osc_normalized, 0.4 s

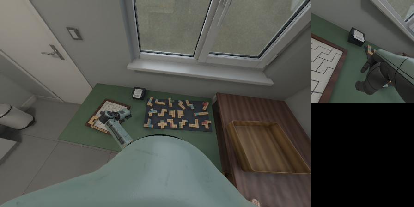R 489 326 106, 0 1 -100, 88 -47 0, 19, tips 19 30 148, 20 83 150, 8 52 89, -14 48 80. Base. Camera 101 10 941, 57 7 -82, 13 -99 0

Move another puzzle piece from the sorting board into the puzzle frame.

[0.034, -0.552, -0.157, 0.003, -0.004, -0.738, 0.67, 0.000, 0.000, 0.000, 0.000, 0.000, 0.000, 0.000, 0.000, 0.000, 0.000, 0.000, 0.000, 0.000, 0.000, 0.000]
